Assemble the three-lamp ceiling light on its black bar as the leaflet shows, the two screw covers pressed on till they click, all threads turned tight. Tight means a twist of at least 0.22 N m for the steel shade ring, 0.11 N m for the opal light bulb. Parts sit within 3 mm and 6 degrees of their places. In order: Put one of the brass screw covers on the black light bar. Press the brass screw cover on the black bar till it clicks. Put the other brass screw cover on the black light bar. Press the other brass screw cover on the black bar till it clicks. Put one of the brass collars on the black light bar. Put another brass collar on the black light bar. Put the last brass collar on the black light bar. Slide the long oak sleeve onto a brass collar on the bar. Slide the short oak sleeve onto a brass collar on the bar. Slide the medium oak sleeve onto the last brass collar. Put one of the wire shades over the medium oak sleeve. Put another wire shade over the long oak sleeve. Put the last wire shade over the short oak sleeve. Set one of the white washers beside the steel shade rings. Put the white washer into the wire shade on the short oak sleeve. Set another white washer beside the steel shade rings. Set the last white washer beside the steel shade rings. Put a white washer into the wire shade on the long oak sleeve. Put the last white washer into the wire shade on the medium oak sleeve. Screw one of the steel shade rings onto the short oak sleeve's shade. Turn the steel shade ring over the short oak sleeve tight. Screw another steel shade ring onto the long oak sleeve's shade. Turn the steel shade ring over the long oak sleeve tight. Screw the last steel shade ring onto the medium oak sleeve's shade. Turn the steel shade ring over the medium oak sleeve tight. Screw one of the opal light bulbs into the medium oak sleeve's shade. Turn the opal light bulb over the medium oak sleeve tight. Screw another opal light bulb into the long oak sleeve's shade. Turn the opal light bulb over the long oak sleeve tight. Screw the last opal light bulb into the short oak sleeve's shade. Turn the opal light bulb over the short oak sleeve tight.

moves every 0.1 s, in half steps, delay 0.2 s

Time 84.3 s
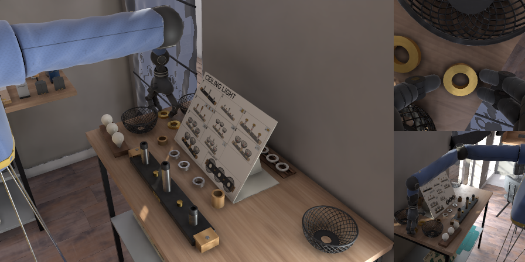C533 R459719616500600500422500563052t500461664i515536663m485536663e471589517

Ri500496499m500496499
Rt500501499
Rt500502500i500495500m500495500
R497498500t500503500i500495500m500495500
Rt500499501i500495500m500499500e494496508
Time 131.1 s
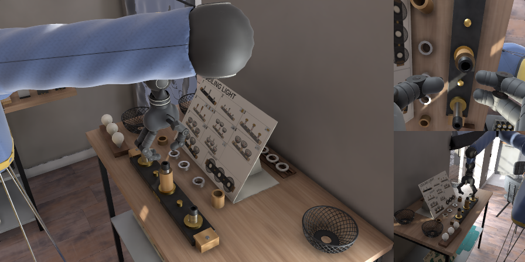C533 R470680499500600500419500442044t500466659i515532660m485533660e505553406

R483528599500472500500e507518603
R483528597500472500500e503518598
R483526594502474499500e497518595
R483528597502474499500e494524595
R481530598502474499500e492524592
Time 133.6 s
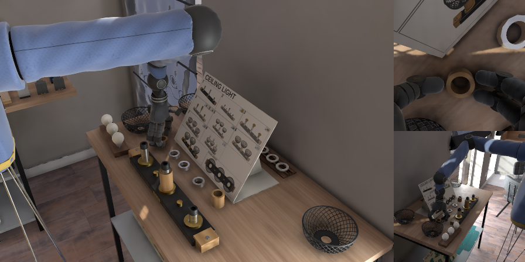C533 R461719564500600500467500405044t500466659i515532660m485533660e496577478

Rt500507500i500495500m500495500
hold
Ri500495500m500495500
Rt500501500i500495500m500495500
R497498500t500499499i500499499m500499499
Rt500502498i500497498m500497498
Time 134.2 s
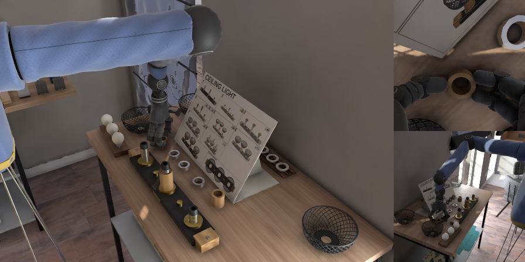C533 R462719564500600500467500405034t500472659i515528660m485529660e496577478

Rt500506497i500496498m500496498
Rt500507497
Rt500507498i500495499m500495499
hold
Ri500494498m500494498
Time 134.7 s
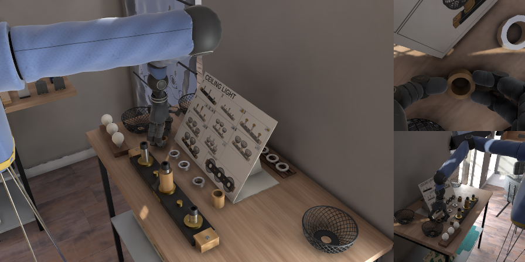C533 R462719564500600500467500405033t500472657i515527660m485527659e496577478

hold
Rt500506498
R499490498
R500472494
R504454483500502500500
R511442464500508500500
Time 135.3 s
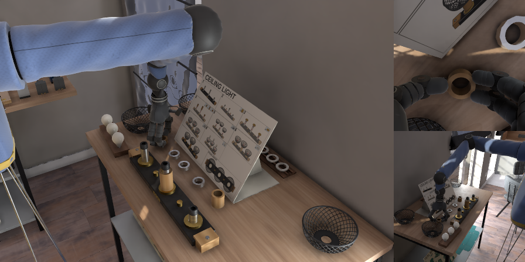C533 R462717563500600500467500405032t500473658i515527660m485527660e497575477

R520438446500514500500
R525442431498518501500
R529448420498520501500e523466414
R532452417498522501500e521466408
R530458416498522501500e517474409
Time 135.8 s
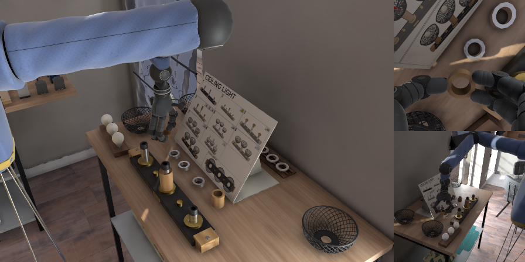C533 R468701547500600501455501411032t500473658i515527660m485527660e503565458

R532462412497522500500e514478403
R534462410497522500500e512480397
R531466410498522501500e508484393
R529466411498522501500e504484394
R531470410497522500500e499488398
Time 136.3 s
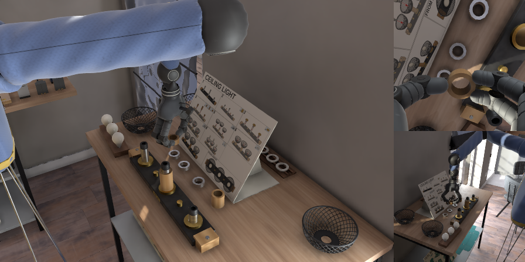C533 R477691523500600501437501422032t500473658i515527660m485527660e506558430

R532472409497522500500e495490393
R528478407497522500500e491490392
R524484403500522500500e484496390
R521490402500522500500e480502391
R519500402497520500500
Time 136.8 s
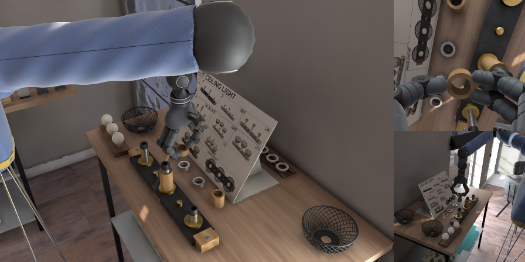C533 R486685494500600501421500439032t500473658i515527660m485527660e504555400

R514510403497516500500
R513518405500512500500
R511522403e465522398
R510526407497500500500
R510526417
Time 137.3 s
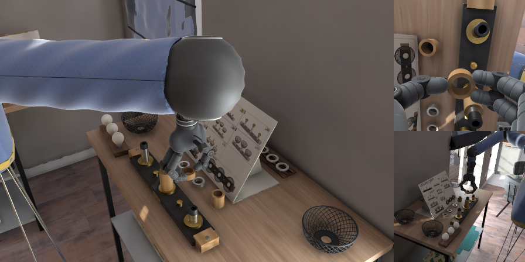C533 R491690467500600501414500448032t500473658i515527660m485527660e496559370

R508526433
R505524451
R502516472
hold
hold
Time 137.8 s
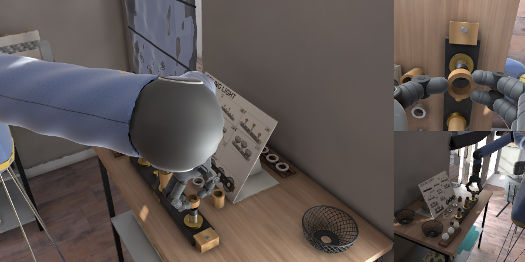C533 R493696452500600500415500448032t500473658i515527660m485527660e489565355

hold
hold
R497504500
R500510500
R500512500e500504497
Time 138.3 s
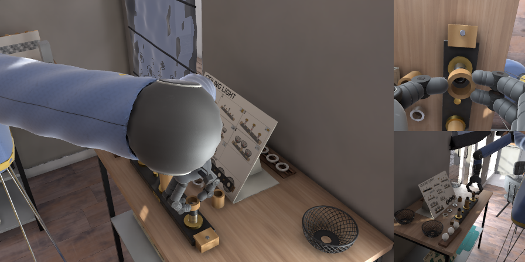C533 R493697452500600500415500448032t500473658i515527660m485527660e489565355

R498514501e501506502
R496522501e502512499
R496530501e499530493
R498536501502502499500e498540491
R497540500e500540497
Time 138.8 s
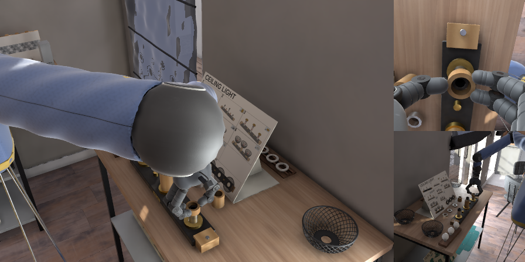C533 R493703452500600500415500448032t500473658i515527660m485527660e490568357

R498530501e501520502
R498520501e501512502
R496508501e500510497
hold
R497498500
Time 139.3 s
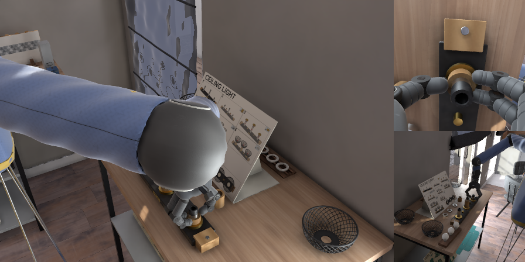C533 R493711452500600500414500449032t500472658i515527660m485527660e491574358

hold
Rt500504499i500495498m500495498
Rt500501500i500498500m500498500
Rt500499500i500501500m500501500
Rt500498500i500502500m500502500
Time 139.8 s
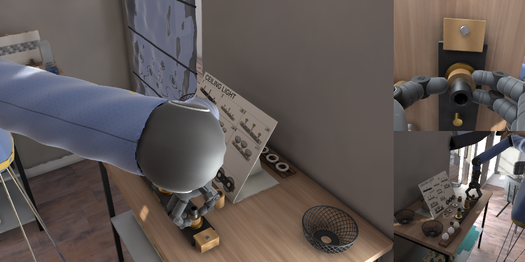C533 R493711452500600500414500449032t500472658i515527660m485527660e491574357

Rt500497500i500504500m500504500
Rt500496500i500504500m500504500
hold
Ri500502500
hold
Rt500499500i500501500
hold
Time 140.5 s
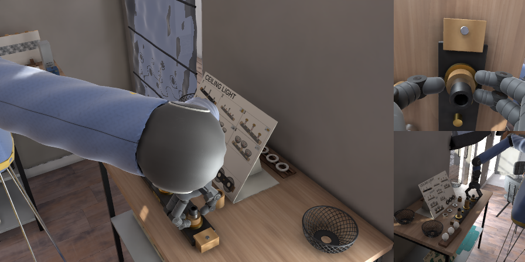C533 R493711452500600500414500449043t500467658i515532660m485532660e491574357

hold
R496492501
R496472501
R498450501
R502430506
R507420515498504501500
R522432534498532501500e511470525
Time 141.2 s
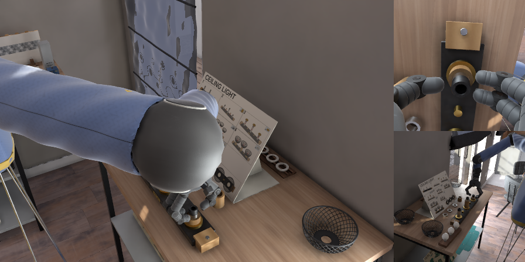C533 R494701453500600501414501449043t500466658i515532660m485532660e489570355

R537456555498564501500e524478546
R545492564498584501500e531498563
R548516567500592500500e531512563
R548526564500590500500e529520565
R541528557500584500500e524524556
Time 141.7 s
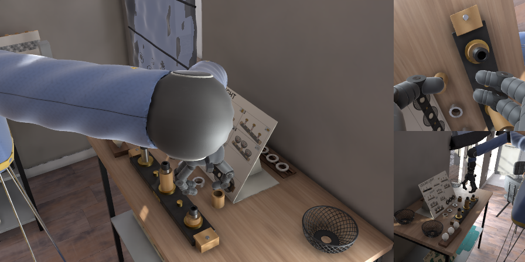C533 R504694467499600500400499506043t500466658i515533660m485532660e496567368

R529526543500564497500e517524541
R518522530500542497500e511520525
R507510515502520499500e505512515
R500502503502506499500
hold
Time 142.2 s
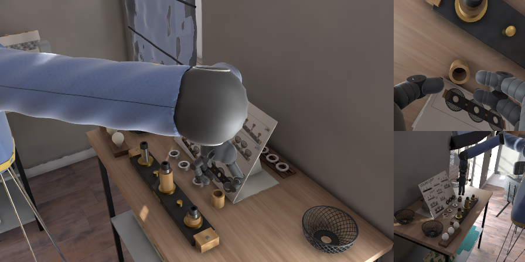C533 R512701477499600500417500556043t500466658i515533660m485532660e500571380

hold
R497514500
R497534500
R497544500
R499544498
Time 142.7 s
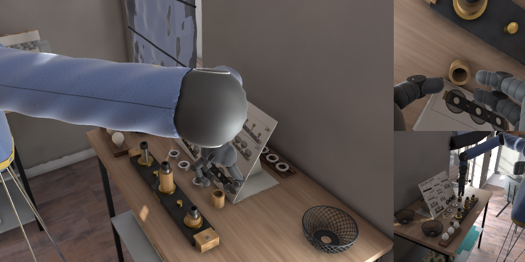C533 R512705477500600500417500556043t500466658i515533660m485532660e500573380

R497536500
R496524501
R497508500
hold
hold
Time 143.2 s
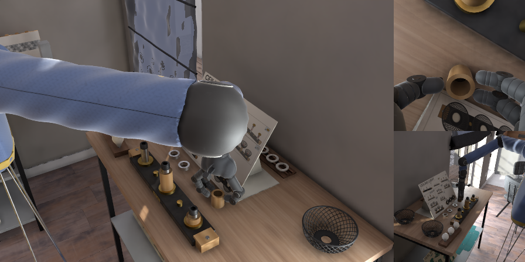C533 R512714476500600500417500555043t500466658i515533660m485532660e501578381

Rt500505500i500496500m500496500
Rt500506500i500495500m500495500
Ri500495500
Rt500503500i500495500m500495500
Rt500498500i500495500m500501500
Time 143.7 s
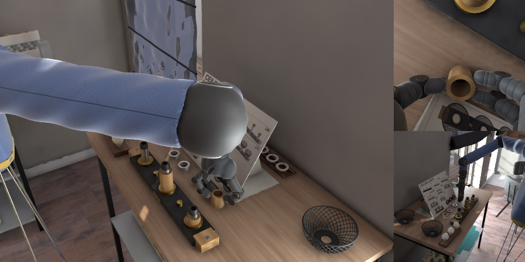C533 R512714476500600500417500556035t500471658i515528660m485529660e501578381

Ri500499500m500499500
Rt500502499i500499499m500498499
Rt500506498i500498498m500495498
Rt500504499i500499499m500497499
hold
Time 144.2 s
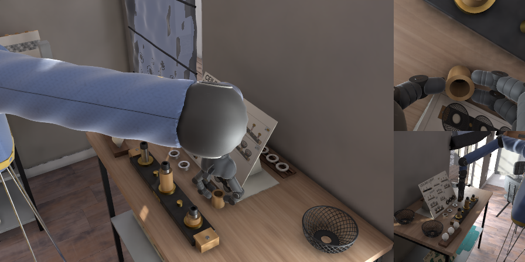C533 R512714476500600500417500556034t500470658i515526660m485528660e501578381

Ri500498499m500497499
Rt500503499m500496499
hold
R497496503t500505498i500496499m500495498
R495480504
R491462505m500495498e502478499
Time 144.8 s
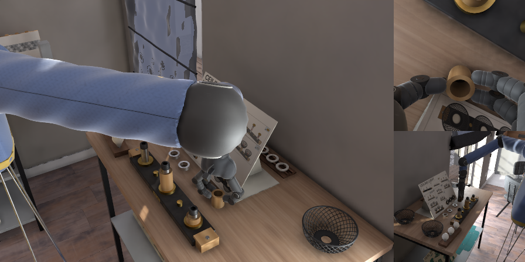C533 R512714476500600500417500556033t500471658i515526659m485528660e501578381

R481442514t500506498i500496499
R468430527499498498500m500494498
R454428542499488498500
R442434550498474501500t500507497i500495498m500493498
R436440555498464501500e511468546
